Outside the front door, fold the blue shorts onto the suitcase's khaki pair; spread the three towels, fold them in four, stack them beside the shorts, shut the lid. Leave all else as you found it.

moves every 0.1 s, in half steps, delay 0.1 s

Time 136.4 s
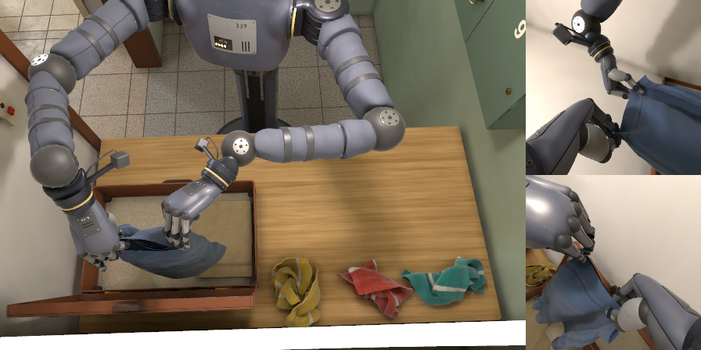C570 R428707287500600500540500408000t517542623i522555627m503550627r487547622l472587610e386687375 L458702288478563425572562531000t514464622i522452625m505457623r488454622l472451609e565696346

R500550500e497548501 L500552500e500548500
R500548500e497546501 L500548500e500546500
R500536500e500536500 L502536501e500538500
R501530503e500532500 L501532503e500534500
R499530504e500532500 L501532503e500532500
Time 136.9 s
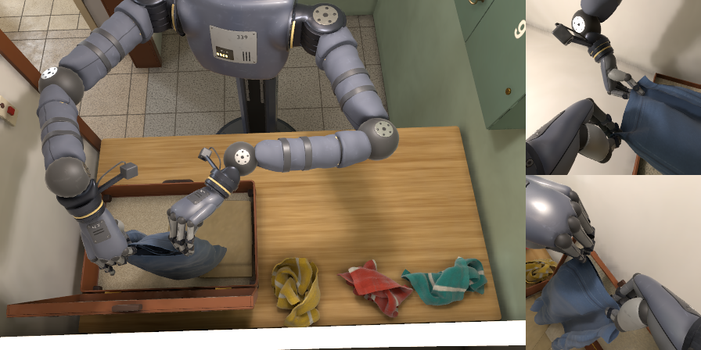C570 R428719286500600500540500408000t517542623i522555627m503550627r487547622l472587610e385698375 L458713287478563425572562531000t514464622i522452625m505457623r488454622l472451609e565707346

R501530503e500534500 L501530503e500532500
R500530500e502532501 L502530501e500532500
R500534500e503534499 L500534500e500536500
R499530502e503536499 L500532500e500534500
R501516503e503524499 L501518503e500522500
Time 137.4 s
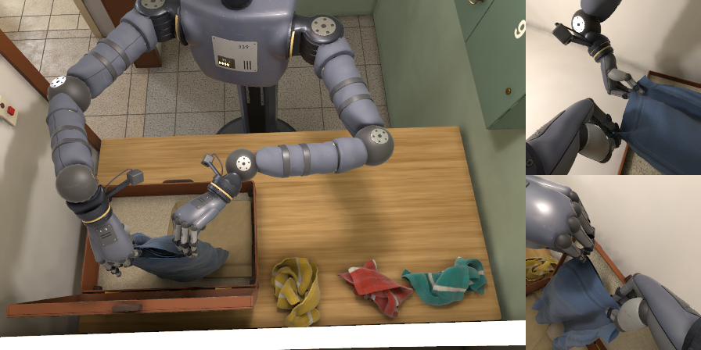C570 R428728287500600500540500408000t517542623i522555627m503550627r487547622l472587610e385708375 L458723287478563425572562531000t514464622i522452625m505457623r488454622l472451609e565716346

hold
R501498503
hold
hold
hold
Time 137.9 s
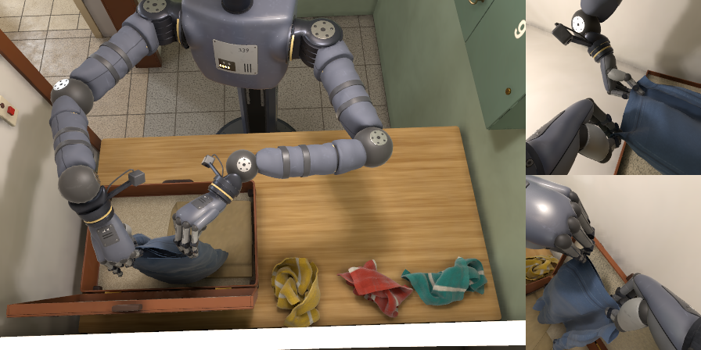C570 R428729287500600500540500408000t517542623i522555627m503550627r487547622l472587610e386711375 L458724288478563425572562531000t514464622i522452625m505457623r488454622l472451609e565719346

R506504499 L506504499
R512506501 L512508501
R521510502 L521512502
R525512502 L526514501
R528514502 L528516502
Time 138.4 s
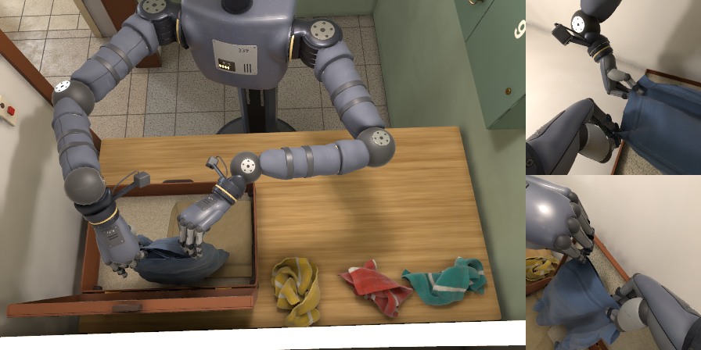C570 R431731287500600500540500408000t517542623i522555627m503550627r487547622l472587610e386712375 L460726288478563425572562531000t514464622i522452625m505457623r488454622l472451609e567720347

R526514501 L528518502
R525514502 L526518501
R525514502 L526516501
R526514501 L525516502
R528514502 L528516502
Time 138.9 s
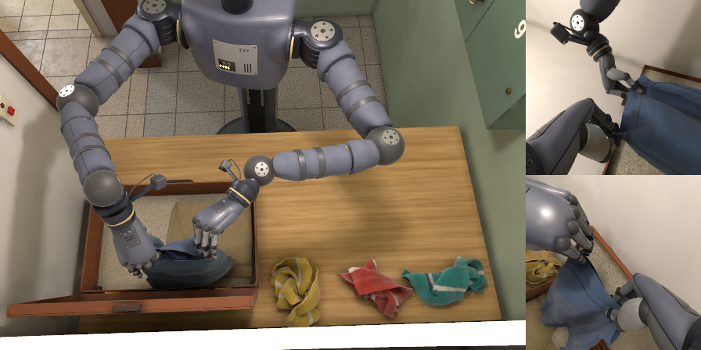C570 R438735287500600500540500408000t517542623i522555627m503550627r487547622l472587610e388713373 L468731288478563425572562531000t514464622i522452625m505457623r488454622l472451609e574724349

R528514502500502500500 L528518502
R525514502 L525518502
R521514505 L521516505
R518514510 L519516508
R513514516 L513514516504500498500
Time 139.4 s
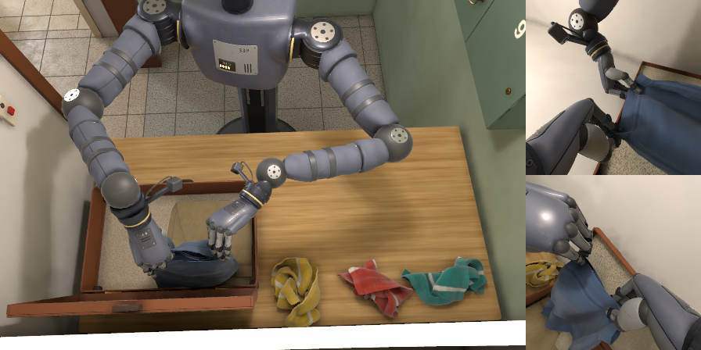C570 R445739287500600500539500408000t517542623i522555627m503550627r487547622l472587610e391715372 L474736288478563425572562531000t514464622i522452625m505457623r488454622l472451609e580727353

R509512523 L510514521507500497500
R505512528 L506514523507500500500
R503512528e479502513 L502516526507498500500e504496505
R503512528 L502514526507498497500
R501512527 L504514527507498497500
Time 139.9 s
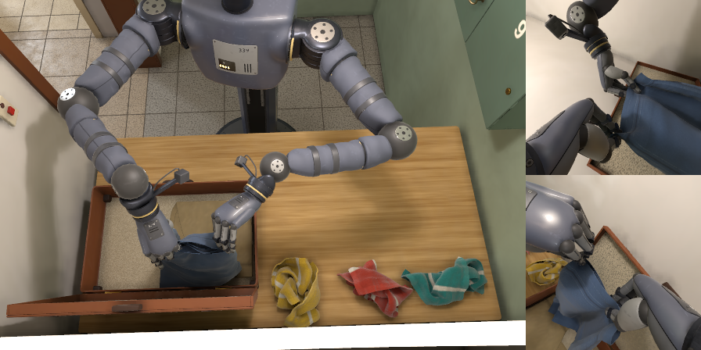C570 R447743294500600500539500408000t517542623i522555627m503550627r487547622l472587610e387717374 L476740294479567429572560535000t514464622i522452625m505457623r488454622l472451609e583728354

R503512528 L503514528508500498500
R501512530 L503516528508500498500
R503512531 L504514527507498500500
R501512530 L502514526507498500500
R503510528 L502514526507500497500
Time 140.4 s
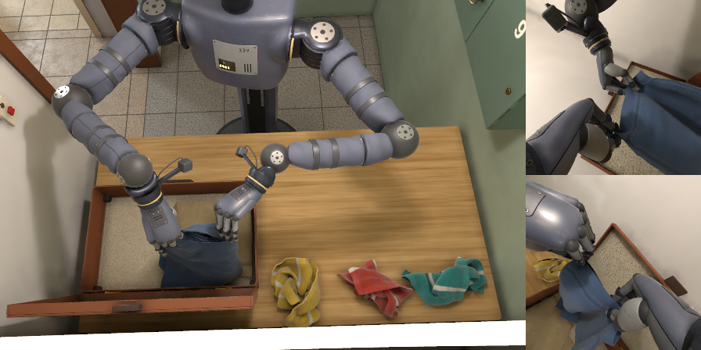C570 R448747302500600500539500408000t517542623i522555627m503550627r487547622l472587610e381719377 L477745301480572433572556540000t514464622i522452625m505457624r488454622l472451609e584728355

R503510528 L502516526507500497500
R503510524 L503512521506498499500
R502506516 L502508516
R500502507 L502504508503500499500
L501502503
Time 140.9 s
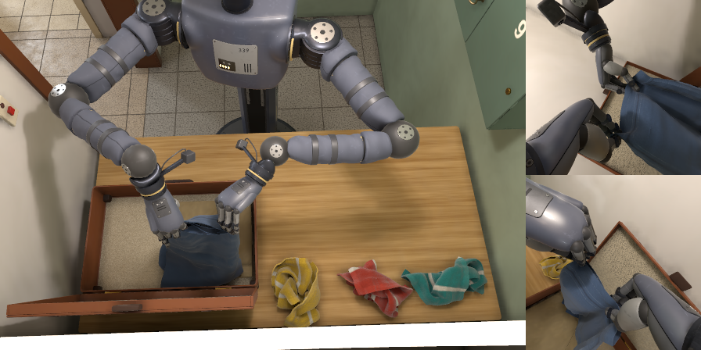C570 R448749307500600500539500408000t517542623i522555627m503550627r487547622l472587610e378721379 L477748307482575436573554542000t514464622i522452625m505457624r488454622l472451609e585729356

hold
hold
R501498503
hold
hold
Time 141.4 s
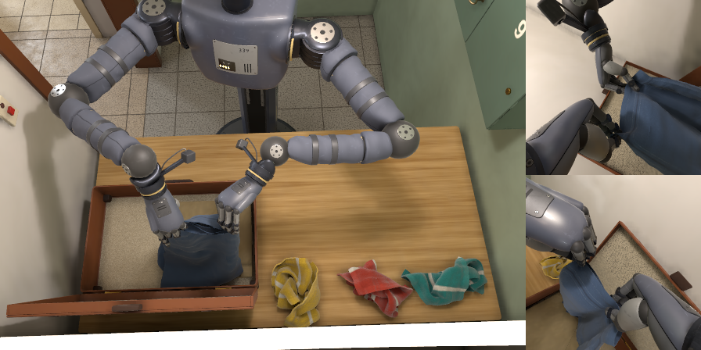C570 R448749307500600500539500408000t517542623i522555627m503550627r487547622l472587610e378721379 L477748307482575437573553543000t514464622i522452625m505457624r488454622l472451609e585729356

hold
hold
R500500507 L502502508503500499500
R500504517 L500504517507498500500
R500506529500498500500 L501504527511498498500
R499508538 L498506535514498497500
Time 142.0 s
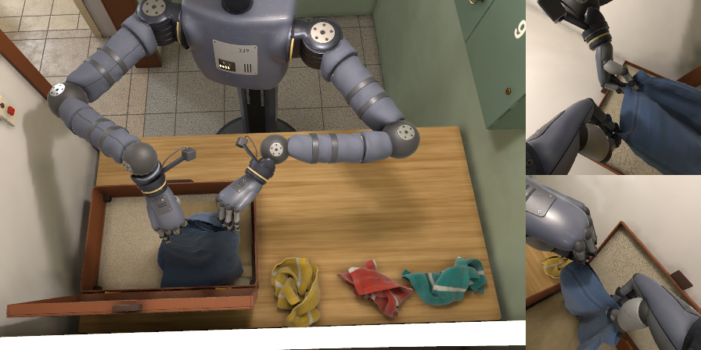C570 R448750310500600500539500408000t517542623i522555627m503550627r487547622l472587610e377722380 L478749309482578440573552545000t514464622i522452625m505457624r488454622l472451609e585729356

R499508540e480500515 L500508536516498498500e495484497
R499508540500498500500e482498517 L500510536516498498500
R500508539e482504517 L500510536517498497500
R500510539e485504514 L501510537517498497500
R499510538503498499500e485504514 L500508536516496498500
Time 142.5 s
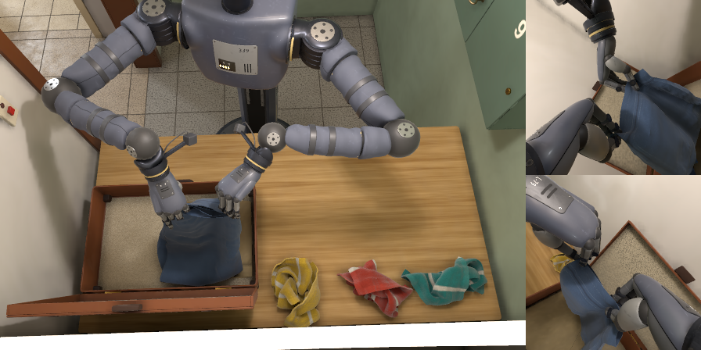C570 R448753320500600499541499409000t517542623i522555627m503550627r487547622l472587610e372723384 L477752319485586451573543553000t514464622i522452625m505456624r488454622l472451609e584726355

R500510539e485506514 L500510536516496498500
R500508539500498500500e487502515 L500510536517498497500
R500510539500498500500 L501510534517498497500
R499512538 L501510534516498498500
R500514536500498500500 L499514533516498498500
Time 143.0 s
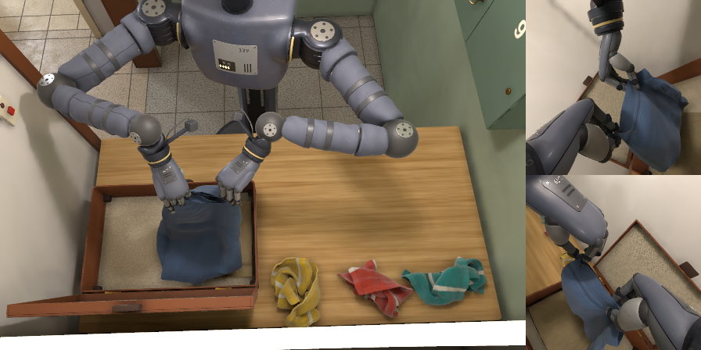C570 R448756331500600500542500409000t517542623i522555627m503550627r487547622l472587610e368724388 L478755329488592464572533561000t514464622i522452625m505456624r488454622l472451609e582724354

R499516533 L499518531515498496500
R499522533501498498500 L499522531513498495500
R498524532501496498500 L499524531513496495500
R499522531 L500524529515496496500
R500522532502498501500 L500524529515498496500
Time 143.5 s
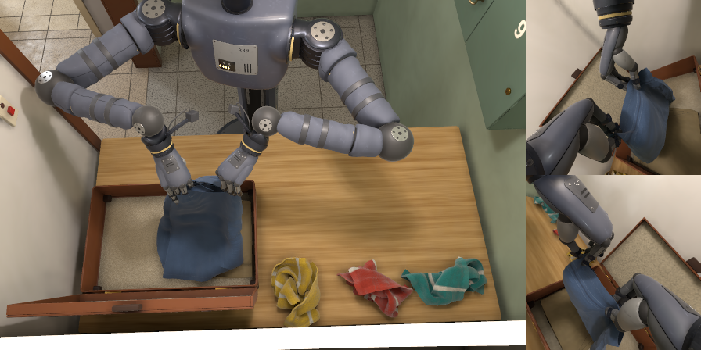C570 R448761339501600500544500410000t518542623i522555627m503550627r487547622l472587610e364727393 L477761338492597476571523566000t514463622i522452625m505456624r488454622l472451609e580725352

R500524532502498501500 L500524529513498495500
R499524531500496500500 L500524529512498496500
R499524531 L499524531512498496500m501510493
R499524531500498500500 L499524531513496495500
R500524532500496500500 L500524529513496495500
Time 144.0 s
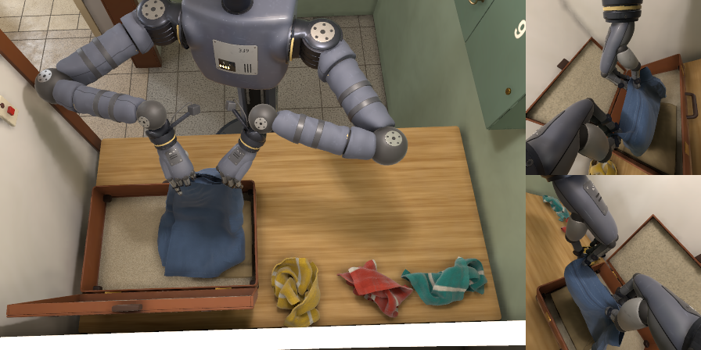C570 R448768348500600500546500411000t518542623i522555627m503550627r487547622l472587610e361730397 L477767346496599488570512570000t514463622i522452625m504456624r488454622l472451609e576727351

R499524531 L500526529513498495500
R499522531500498500500 L498524528513498495500i496525486e486504493
R499518526502498501500 L499520523511498495500e490500493
R499512519 L502512516507498497500
R500508510 L502506508
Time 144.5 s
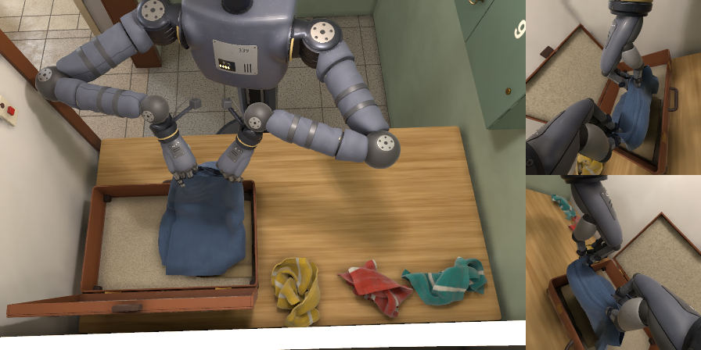C570 R448774355500600500548500412000t518542623i522555627m503550627r487547622l472587610e359734401 L477774353500600499569501572000t513463622i522452625m504456624r488454622l472451609e573729349

R501502503
hold
hold
hold
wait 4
R500508500e496496502 L500508500
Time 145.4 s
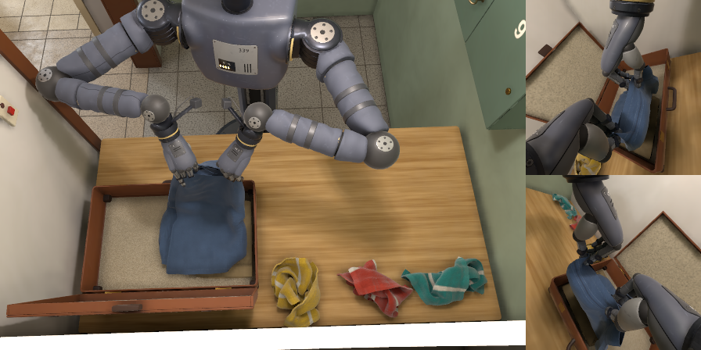C570 R448775356500600500548500412000t518542623i522555627m503550627r487547622l472587610e359734401 L477774354500600500569500573000t513463622i521452625m504456624r488454622l472451609e572730349

R500518500 L499518502
R498526499502502501500 L501528503
R500534500504504501500 L502536501
R499538497 L501540498
R501538496502502501500 L501538496
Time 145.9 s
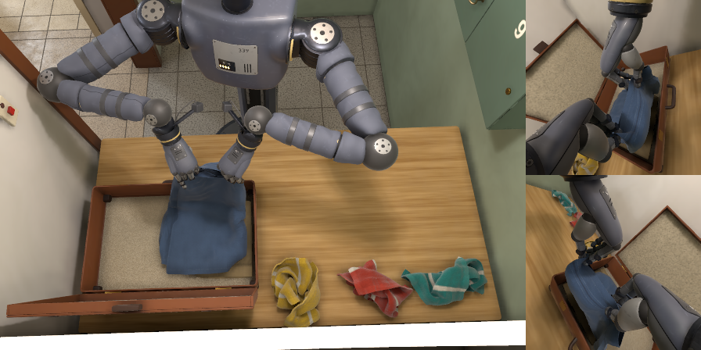C570 R448780356499600502547502412000t518542623i522555627m503550627r487547622l472587610e359736401 L477780354500600500569500573000t513463622i521452625m504456624r488454622l472451609e572733349

R500534490503504502500 L501534491
R501530484503504502500 L501532484500502500500
R501528477503504502500 L501528477
R501524474 L503524471
R500522471502502501500 L502522468
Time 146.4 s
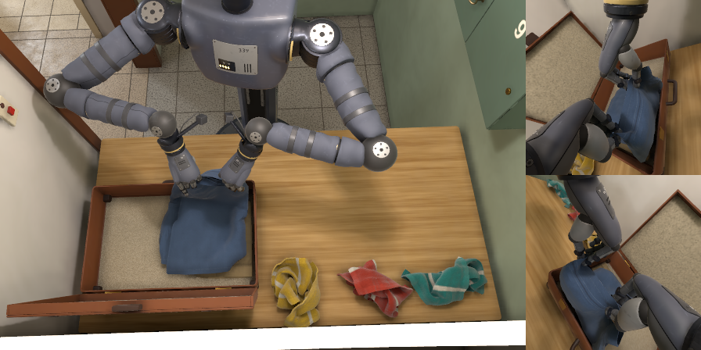C570 R448790352498600505544505411000t518542623i522555627m503550627r487547622l472587610e361741399 L477789350500600500570500572000t513463622i521452625m504456624r488454622l472451609e574739351

R500522471502504501500 L501522467500502500500
R500522471503504502500 L500522468e503502502
R500522471503504502500 L501522469500502500500e503500502
R500522471503504499500 L501522467500502500500e503502502
R500524471503504499500 L501524467e502504501
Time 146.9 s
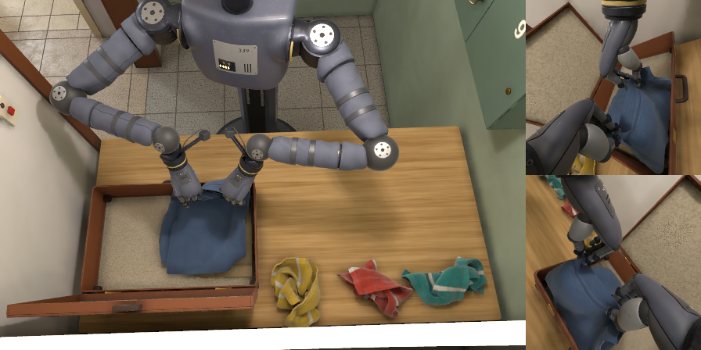C570 R448796344496600507542508409000t518542623i522555627m503550627r487547622l472587610e365743395 L477795342500600500571500571000t513463622i521452625m504456624r488454622l472451609e575740352

R500524471502502501500 L501524469500502500500
R500522471503502502500 L500522468
R500522471503504502500 L501522467
R500522471502504501500 L502522468500502500500
R501522469502504501500e516502484 L501522469
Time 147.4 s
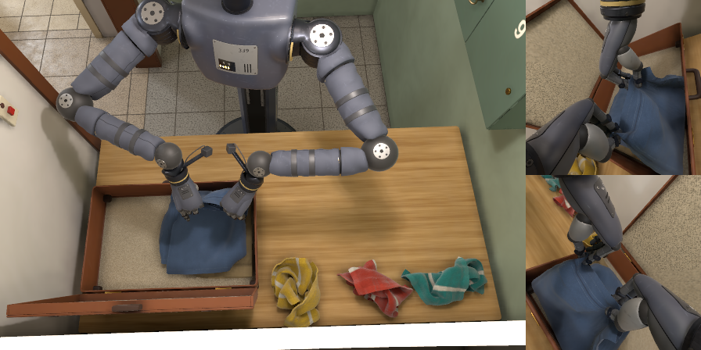C570 R448802336496599511539512409000t518542623i522555627m503550627r487547622l472587610e369746391 L477802333500600500571500570000t513463622i521452625m504456624r488454622l472451609e575742352

R499522470502504501500 L500522468
R500522471502504501500 L500524468500502500500
R500524471503504502500 L501524469
R500524471 L501526469500502500500
R499526473502502501500 L502526472
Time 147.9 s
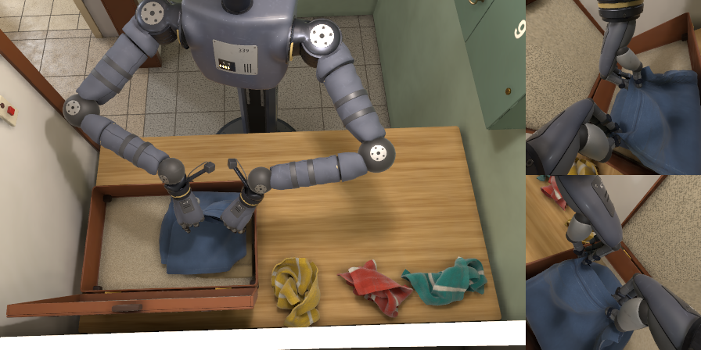C570 R448809328495599513536514408000t518542623i522555627m503550627r487547622l472587610e374748387 L477808324500600500573499569000t513463622i521452625m504456624r488454622l472451609e574744352

R501528474502504501500 L501526474500502500500
R501526474 L499526473
R501526474500504500500 L500528471498502499500
R498526474503504499500 L502528472
R501526474 L501528474500502500500e488504497
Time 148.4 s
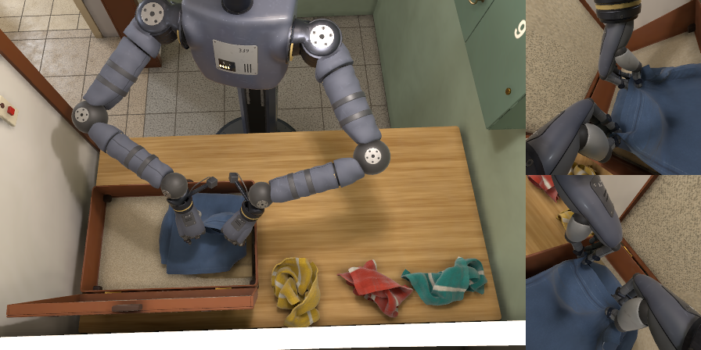C570 R448816321495599515533516407000t518542623i522555627m503550627r487547622l472587610e379751384 L477816316501600500574499567000t513463622i521452625m504456624r488454622l472451609e571746351

R501526474502504501500 L501528474e486502495
R501528474 L500528471499502502500
R499526473502504501500 L500528471
R499526473 L502528472500502500500
R501526474502504501500 L502528472500504500500
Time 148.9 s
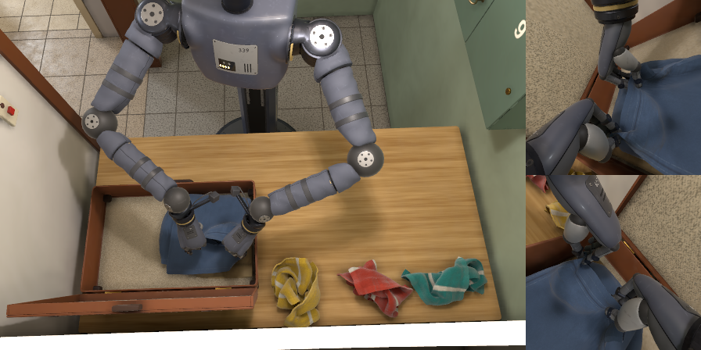C570 R448824314495598518530518406000t518542623i522555627m503550627r487547622l472587610e385754381 L477823309500600500575500566000t513463622i521452625m504456624r488454622l472451609e567748350

R501528474 L501528474
R501526474500504500500 L501528474
R499526473502504501500 L502528472498502499500
R499526473 L499526473
R500522478500502500500 L500522478500502500500
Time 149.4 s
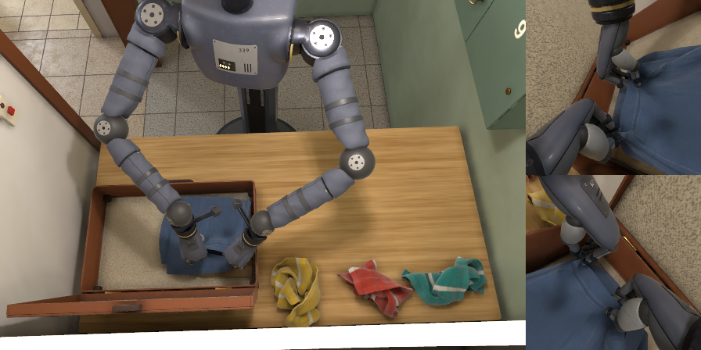C570 R449831307495598520527520406000t518542623i522555627m503550627r487547622l472587610e393757378 L477831301500600500577500564000t513463622i521452625m504456624r488454622l472451609e562751350

R500514486500502500500 L501516484
R500506493
hold
L500500500
hold
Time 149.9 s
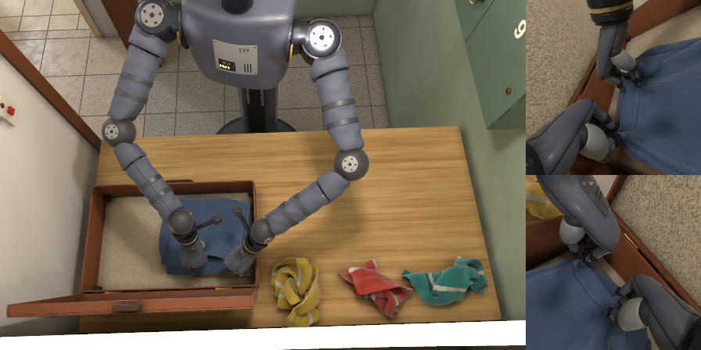C570 R449835303495598520526521406000t518542623i522555627m503550627r487547622l472587610e397759377 L477835298500600500577500563000t513463622i521452625m504456624r488454622l472451609e559752349

hold
hold
R498500499
R499500497 L500502500
hold
hold
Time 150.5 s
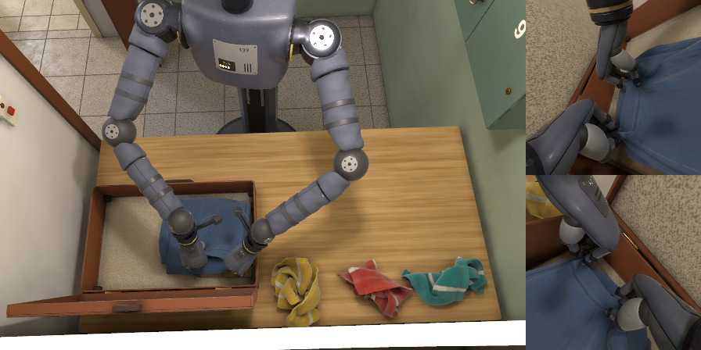C570 R449835303495598520526521406000t518542623i522555627m503550627r487547622l472587610e397759377 L477835298500600500577500563000t513463622i521452625m504456624r488454622l472451609e559752349

hold
R499502497 L502502501500502500500
R499504494497502501500 L503504499499502502500
R501506491496504499500 L504506498498504503500
R501508488494504498500 L504508498498506503500
R499508487494504498500 L506510499498506503500
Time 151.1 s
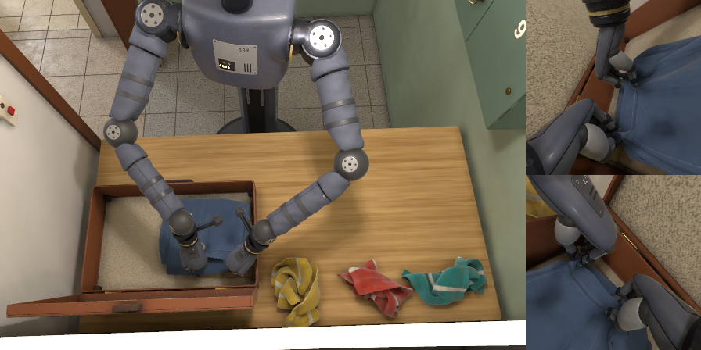C570 R449836301495598518524519405000t518542623i522555627m503550627r487547622l472587610e398759377 L478836297498600499579502562000t513463622i521452625m504456624r488454622l472451609e559753350

R499510487494502498500 L504510498496506502500
R498508489496502499500 L504508498496504502500
R498506492496502499500 L503506499499504502500
L503504499
hold
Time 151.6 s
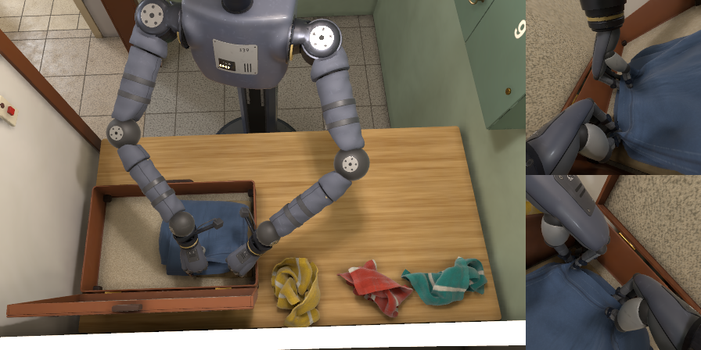C570 R449838299497599514523514404000t518542623i522555627m503550627r487547622l472587610e399761377 L478838297496600497581505558000t513463622i521452625m504455624r488454622l472451609e559754350

hold
Rt504536478m502485491r500501500 Lt507466482i496524487m502509494r500499500
Rt501522488i498483492m501496495r500505500l501499500 Lt505478490i498512493m501500497r499492501l499494501
R498500496t498494500i499506499m500517501r499519501l500497500e499496497 L504500501t503499500i499492500m500487501r499484501l498483501
Rt497476502i499519500m500527501r498530501l501493499e498494496 L503500502501500498500t502514503i500479501m500478502r499477500l500475500e499492497
R501498496498500499500t497471502i498522498m501523499r500525500l501493499 L502500501t501518503i499480500m500482500r500483499l501482499
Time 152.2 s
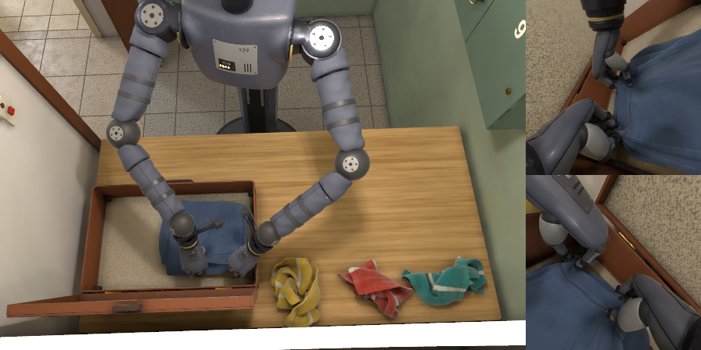C570 R449838298497599514523514404003t517541622i522559627m503559627r487558622l472583611e399761377 L479838297496600497581505558000t514461621i522447625m504447625r487443623l471441611e560754350

Rt498473501i498520498m501514497r500513499l500498498 L500498500501500498500t500518503i498479499m500484500r501489499l502492499
R501500498498500499500t499490500i499508499m500504498r501505499l500501499 Lt500507501i498486499m500492500l501497499
Rt500499500i500501500 L501498503501500498500t500501500i498490499
R501500498497500501500t500503500r501501500 Li500499500m500499500
Rt500503500 L502500501501500498500i501505501
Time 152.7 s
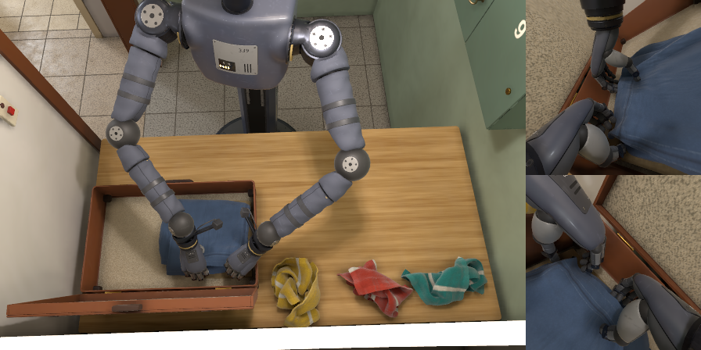C570 R449838297497599512523513403049t515514624i521579625m504578625r487578622l472580609e399761376 L479838297498600498581503558039t515479625i520422624m504428625r487428622l472426609e560753350

R501500498i500499500 Li501507501
R499498497498500499500 L502500501501500498500
L503500502502500497500
R501500498
R501500498 L501498503
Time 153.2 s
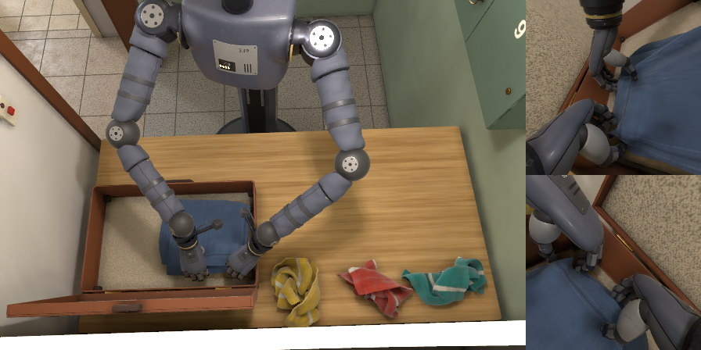C570 R449838297498599511523511403046t515516624i521577625m504578625r488578622l473580609e399761377 L480838298500600500581500558035t515478624i521428625m504428625r487428622l472426609e559752349

hold
Li501500500
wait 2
R500494500 L500496500
R500488500 L500490500
R501482498 L497480501500498500500
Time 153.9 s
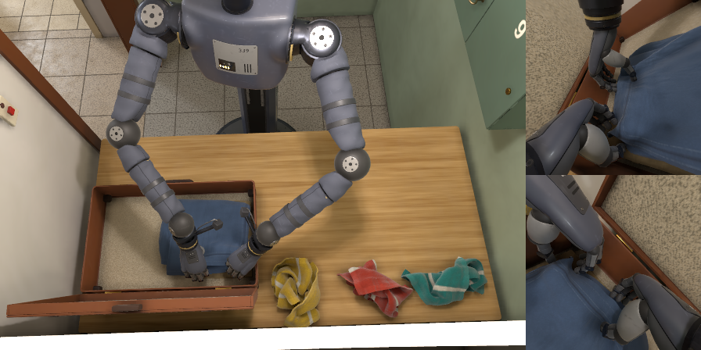C570 R449837297498599511523511403046t515516624i521577625m504578625r488578622l473580609e399761376 L480837298500600500581500558035t515478624i521428625m504428625r487428622l472426609e560752349

R499478497 L497476501
R498474499 L496474502500498500500
R500472500 L498472503500496500500
R499468502498500499500 L498468503500496500500
R499464504497500501500 L499464504500494500500
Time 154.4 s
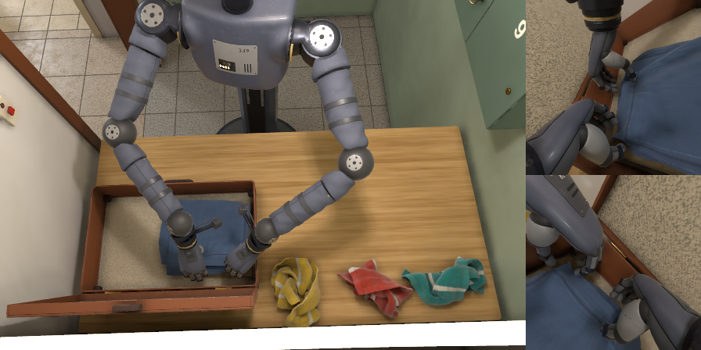C570 R449831296498599511523511403046t515516624i521577625m504578625r488578622l473580609e397758376 L479831298500600500580500560035t515478624i522428625m504428625r487428622l472426609e562749349

R500458507496500499500 L501458506500494500500
R499452509496500499500e473476504 L503454507500494500500e514472497
R500450510494500498500e473476504 L507450507501492498500
R501452513494500498500e473476504 L513450509501492498500
R502454516e477482506 L525452512500488500500
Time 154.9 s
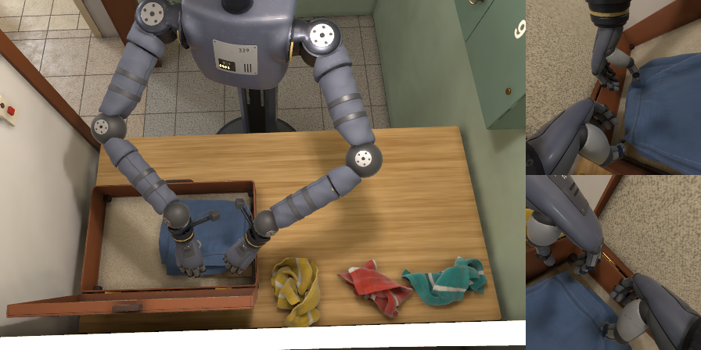C570 R449820298498600506523506403046t515516624i521577625m504578625r488578622l473580609e391753377 L480820300500600500576500565035t515478624i522428625m504428625r487428622l472426609e566743349

R503454517498500499500e478484507 L538454516500482500500
R505454518496500499500e478484507 L547456517500480500500
R504456519496500499500 L553458519502480501500
R504458519497500498500 L555456518502482501500
R505458518497500498500 L554458517500482500500
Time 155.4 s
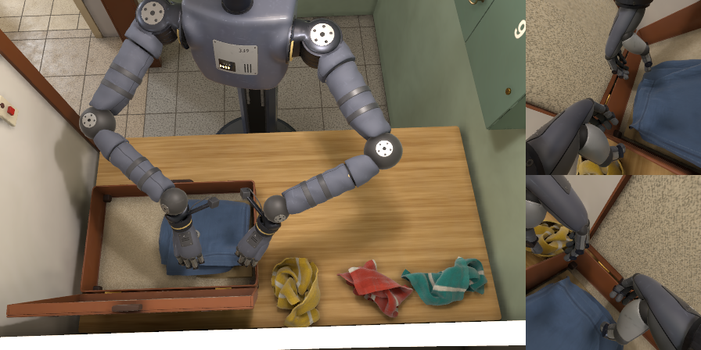C570 R450807302499600502523502403046t515516624i521577625m504578625r488578622l473580609e385748379 L491807304500600500565500576035t515478624i522428625m504428625r487428622l472426609e578737353

R504466515 L543466515501484498500
R502476511 L530476508501488498500
R501488506500500500500 L517488504
hold
L500500500500500500500
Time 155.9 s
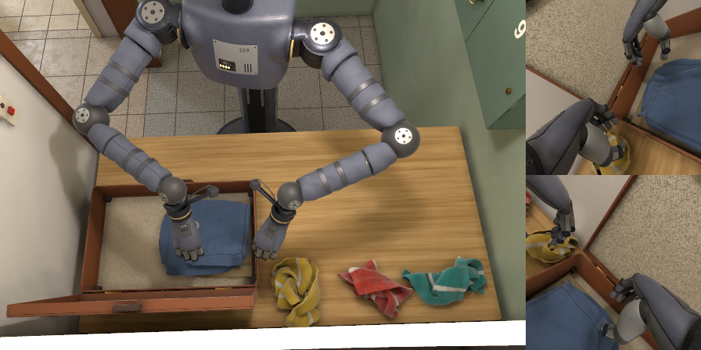C570 R451799306500600500523500403046t515516624i521577625m504578625r488578622l473580609e382746380 L501799307500600500555500583035t515478624i522428625m504428625r487428622l472426609e587734358

hold
L499500502
hold
hold
R504498508 L516506501500494500500t500497500i499502500m500501500r500502500l500502500
R509498516500498500500 L536512500500486500500t501486497i499507499m500503499
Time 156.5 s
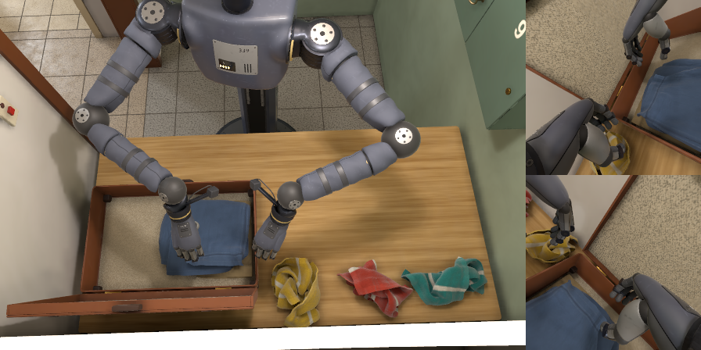C570 R451799306500600500522500403046t515516624i521577625m504578625r488578622l473580609e382746380 L501799307500600500555500583035t515478624i522428625m504428625r487428622l472426609e587734358

R512496525 L557520502500476500500t500495500i500502500m500501500
R516494530500498500500 L571524502500470500500t501486496i500508498m500505499
R519494532500496500500 L578528502500468500500t499506502i500498501m500501501e537506535
R518496534 L578528502500468500500e535500533
R516498533500498500500 L578528502500468500500
